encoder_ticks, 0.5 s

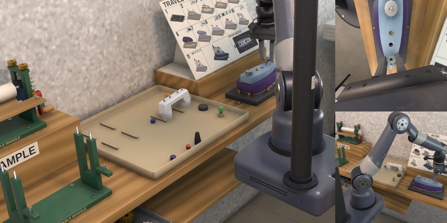R joints 42 39 76 0 65 -152, 429 -335 117, 0 0 -100, 94 34 0, 25. Torso joints 512. Base. Camera -758 1189 850, 68 -59 -44, -68 -73 -8
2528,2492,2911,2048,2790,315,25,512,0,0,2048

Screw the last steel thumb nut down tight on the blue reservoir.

2527,2501,2923,2043,2765,319,15,512,0,0,2048
